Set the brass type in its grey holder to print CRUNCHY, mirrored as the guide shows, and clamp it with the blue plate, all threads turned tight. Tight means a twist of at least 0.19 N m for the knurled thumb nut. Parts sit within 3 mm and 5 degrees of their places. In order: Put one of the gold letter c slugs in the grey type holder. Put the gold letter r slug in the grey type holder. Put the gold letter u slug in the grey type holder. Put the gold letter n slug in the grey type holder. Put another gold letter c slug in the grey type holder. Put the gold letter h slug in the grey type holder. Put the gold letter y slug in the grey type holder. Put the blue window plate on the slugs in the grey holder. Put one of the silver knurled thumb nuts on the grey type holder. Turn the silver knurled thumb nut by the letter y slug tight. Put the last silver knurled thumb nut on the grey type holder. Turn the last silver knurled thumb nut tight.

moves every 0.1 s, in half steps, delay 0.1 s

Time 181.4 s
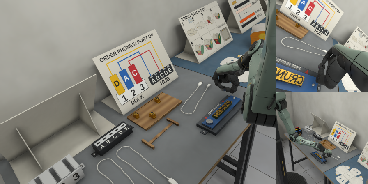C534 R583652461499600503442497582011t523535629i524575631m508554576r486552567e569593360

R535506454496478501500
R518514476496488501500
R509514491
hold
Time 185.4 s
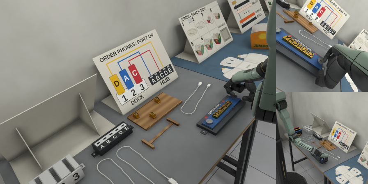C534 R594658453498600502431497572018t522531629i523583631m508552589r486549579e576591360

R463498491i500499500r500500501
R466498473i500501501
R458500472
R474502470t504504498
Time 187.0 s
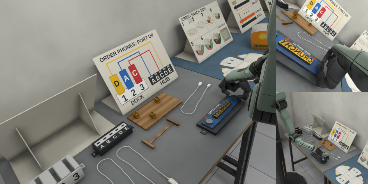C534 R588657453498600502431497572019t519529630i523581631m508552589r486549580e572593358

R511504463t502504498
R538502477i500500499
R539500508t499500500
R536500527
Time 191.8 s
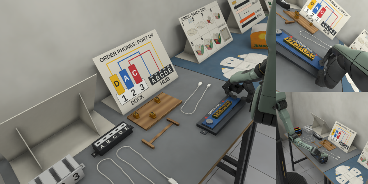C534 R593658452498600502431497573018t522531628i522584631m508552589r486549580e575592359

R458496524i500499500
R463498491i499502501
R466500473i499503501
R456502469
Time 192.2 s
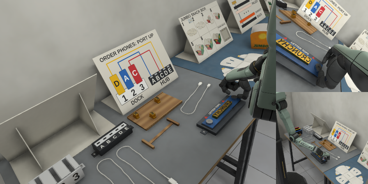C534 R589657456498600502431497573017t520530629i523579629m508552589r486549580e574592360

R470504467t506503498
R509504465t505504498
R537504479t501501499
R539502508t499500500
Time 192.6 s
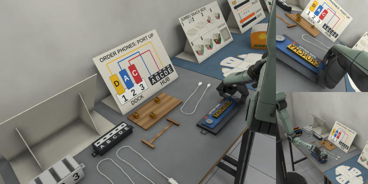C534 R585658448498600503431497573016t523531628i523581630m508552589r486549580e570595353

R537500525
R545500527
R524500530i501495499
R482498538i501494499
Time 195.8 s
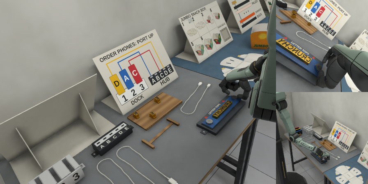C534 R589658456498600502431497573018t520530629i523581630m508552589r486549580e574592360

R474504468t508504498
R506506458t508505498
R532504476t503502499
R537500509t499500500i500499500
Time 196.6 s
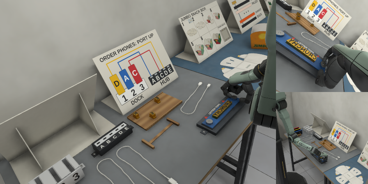C534 R592658451498600503431497572019t523531628i523586631m508552589r486549580e574592358

R462498525i500498500
R459496490i499500500
R462498470i500501500
R456502469
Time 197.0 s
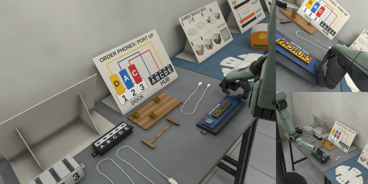C534 R589657456498600503431497573017t518530629i523581630m508552589r486549580e574592360

R464504471t509501499
R485506465t513502498
R496506471498492502500t514503497
R505502495500480500500t509502498
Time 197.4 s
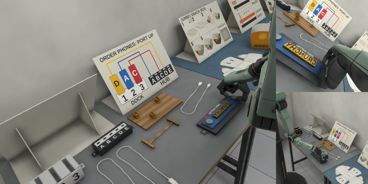C534 R586657451498600503431497572019t514529630i523582630m508552589r486549580e570594355

R515502510500464500500t502500500
R518504513498446500500t499499501
R517502510500442500500
R509498507500454500500
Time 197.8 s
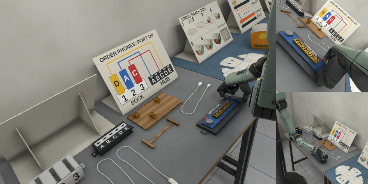C534 R587658451497600502414497551016t524531628i523582630m508552589r486549580e576590364

R504498503498472500500
R502498502498486500500
R502500502500496500500
R500500500
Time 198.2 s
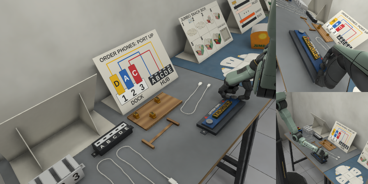C534 R588658452497600501404497528017t523531628i523582630m508552589r486549580e581584374

hold
hold
hold
Rt499501500i500499500
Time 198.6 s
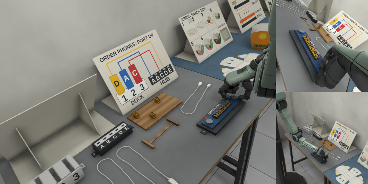C534 R588658452497600501404497528017t523531628i523582630m508552589r486549580e581584374

R500500502500502500500t499505500i500495500
R500498500500504500500
R500498500500506500500t500504500i500495500
R500500500500510500500t500497500i500499500
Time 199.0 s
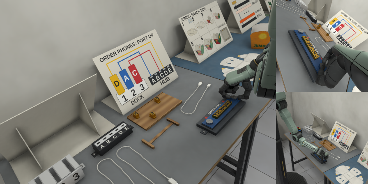C534 R588658452497600501405497530012t522534629i523578631m508552589r486549580e581584373

R500500500500512500500t501504498i501494497m500500499r500500498
R500500500500520500500t502511495i502488494m500500496r500500496
R500500498500530500500t502517493i503484492
R500498498500534500500m500500496r500500496
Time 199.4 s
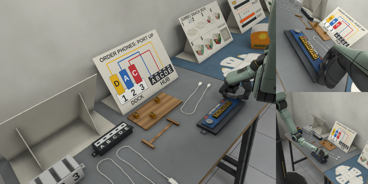C534 R588658452497600501408497540010t522535628i524576630m508552588r486549578e579586370

R500498498500534500500t503517493i503483492m500500496r500500497
R502500500500536500500m500500496r500500497
R502500500500536500500m500500496r500501497
R502500500502534498500m500500496r500501497
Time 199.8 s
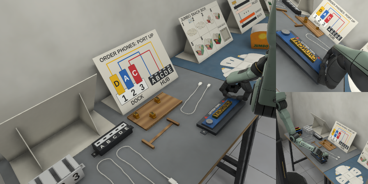C534 R588658452497600501422497562009t519536628i524575630m508553582r486549574e575591362

R502500500502534498500
R502500498500536500500t506517492m500500497r500501497
R502500498500536500500
R500500498500536500500m500501498r500501497
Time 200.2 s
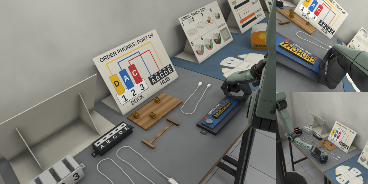C534 R589658452498600502440497580009t518536628i524575630m508553578r486550570e571594354

R500500498500536500500
R500500498500536500500
R502500498500532498500
R500500498500520500500
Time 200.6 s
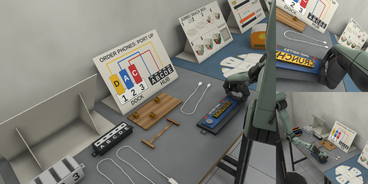C534 R589658452499600502463497593009t518536628i524575630m508554576r486551568e566597348

R496502497502508500500
hold
Rt507517491i503485492r500501500
R500500500
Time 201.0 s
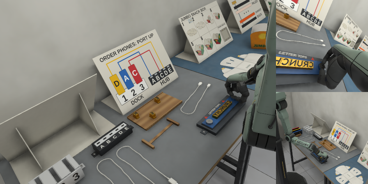C534 R590658452499600504472496596009t519536629i524575630m508554576r486551568e565597345

hold
hold
hold
R500500500
hold
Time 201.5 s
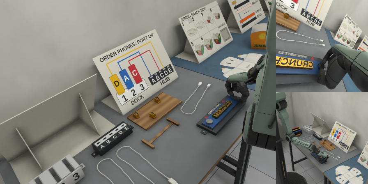C534 R590658452499600504472496596009t520536629i524574630m508554576r486552568e565597346

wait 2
Rt506517493i502486494
R494500497500502500500t503508496i501493497
R492502497498506500500t500500499i501500500
R492502497498506500500t500499500i500501500
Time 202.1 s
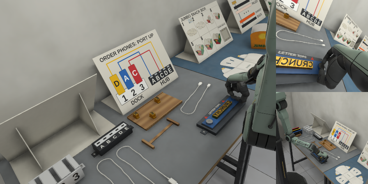C534 R590658452499600504472496596009t520536629i524574630m508554576r486552568e565597345

hold
R494502497500494500500t502498500i500501500
R496502499500480500500t502498500
R498502500500458500500t502494501i500503499
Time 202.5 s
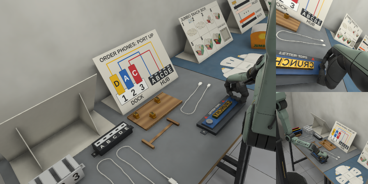C534 R589658451499600503470497595012t520534629i524577630m508554576r486552568e564597345

R500500500500440500500i499503499
R500500502500428500500t500497499i499503499
R500500502500422502500
R500498502500424502500i500500501
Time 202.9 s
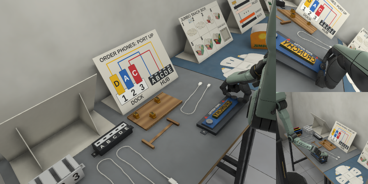C534 R589658451499600503436497577018t521529629i523580629m508554576r486552568e571594355

R501498504500430500500t499501500m500500501r500500501
R500498502498446500500t500501501i500500501m500499506r500498505
R500498500498466500500i500501500m500498509r500497508
R500498500498482500500t502501500m500499509r500497508
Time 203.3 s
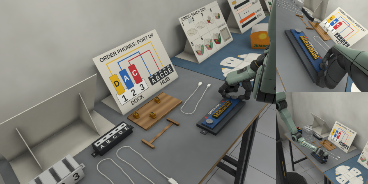C534 R588658452497600502407497536018t521530628i523580630m508553578r486551569e579586371

R500498500m500500507r500499506
Rr500500504
hold
Rt500501500i500499500m500500502r500500502
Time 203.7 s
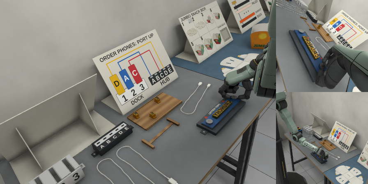C534 R588658452498600501404497529017t522531629i523581630m508552588r486549578e581584374

Rt500504500i500496500m500500501
R498500498500502502500t500505500
R498500498500504502500i501496500
R500500500500506500500t500501500i501495500
R500500500500508500500t500499500i500499500
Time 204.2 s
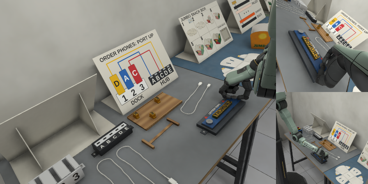C534 R588658452497600501405497530011t522535629i523578630m508552589r486549580e581584373

R500500500500510500500t501506497i501493497m500500498r500500498
R500500500500518500500t501514494i502487493m500499496r500500496
R502500500502530500500t502517493i503485492
R502500498502534500500m500500496r500500496
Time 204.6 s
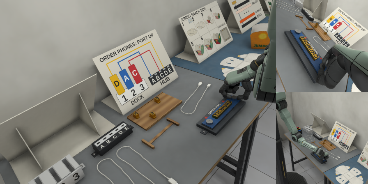C534 R588658452497600501408497539009t522535628i524575630m508552588r486549578e579586370

R502500500500534498500t504517493i503483492m500500496r500500497
R502500500500534500500m500500496r500500497
R502500500500536500500t506517492m500500496r500501497
R502500500500536500500
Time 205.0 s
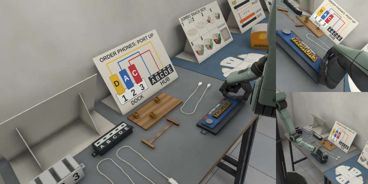C534 R588658452497600502419497558008t519536628i524576630m508552583r486549574e575591362

R500500500500536500500m500500496r500501497
R498500498500536500500
R499500496500534498500m500501497r500501497
R497502495500534498500
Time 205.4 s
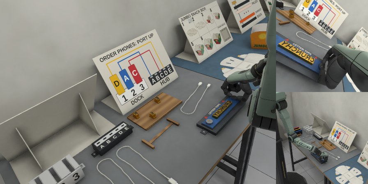C534 R589658452497600502440497580008t518536628i524575630m508552578r486550570e571594355

R499502496500536500500
R499502496500536500500t509517492m500502499r500501499
R497502495500536500500
R495502495500524500500
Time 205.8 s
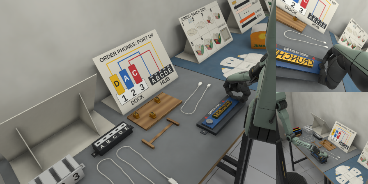C534 R590658452499600503462497593008t518536629i524574630m508553576r486551568e567596348

hold
hold
Rt508515493i502488494
R493502495t504507497i501495498
R493500495t500499500i500500501
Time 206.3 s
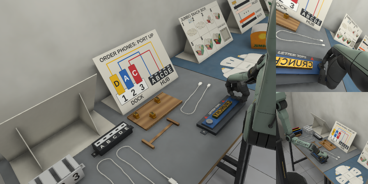C534 R590658452499600503472497596008t518536629i524574630m508554576r486552568e565597346

Ri500501500
R493496495
R495492495t501499500i500501499
R498484498t501497500i500502499
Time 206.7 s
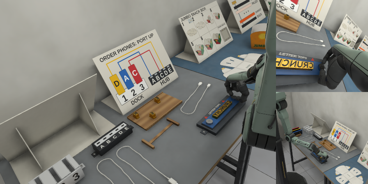C534 R589657451499600503472497596010t517535629i524575630m508554576r486552568e564597345

R500470500t501493500i499507500m500499503r500499502
R500442500t503493501i499509500m500498508r500499506
R500420500t503496500i499507501m500498509r500499506
R500408500t503499500m500499509r500499507
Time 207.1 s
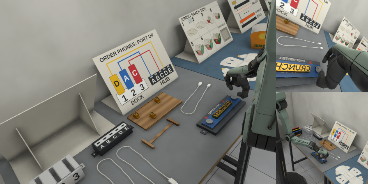C534 R589647451499600503472497596020t519528629i523583630m508553581r486550571e564597345

R500410500m500500506r500499506
R502434500r500498505
R502460500t501500500m500500502r500499503
R500480500
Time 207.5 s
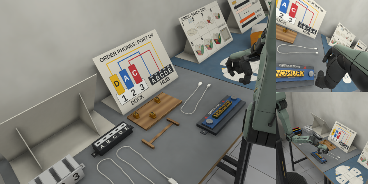C534 R589631451499600503472497596021t521528629i523585631m508552588r486549579e565597347

Rr500500501
hold
hold
hold
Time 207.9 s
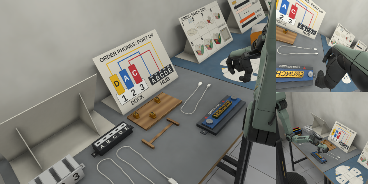C534 R589629451499600503472497596021t522528629i523585631m508552589r486548580e566597348

hold
hold
hold
hold
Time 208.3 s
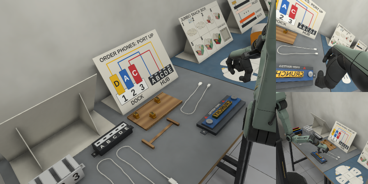C534 R589629451499600503472497596021t522528629i523585631m508552589r486548580e566597348

hold
hold
hold
hold
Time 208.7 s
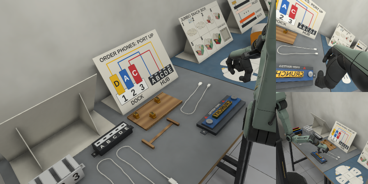C534 R589629451499600503472497596021t522528629i523585631m508552589r486548580e566597348

done
